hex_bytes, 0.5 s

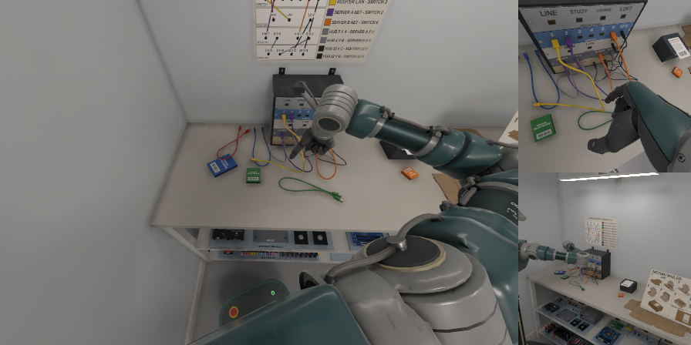R 133 436 389, -42 91 -3, 68 33 65, 51, tips 15 2 125, 15 92 126, 6 43 74, -10 40 66, -21 39 59. Base. Camera 633, 0 82 58, 100 0 0

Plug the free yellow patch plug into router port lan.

8008008008008008003F68007467E88008A87E4800800800800800800800800800800800800
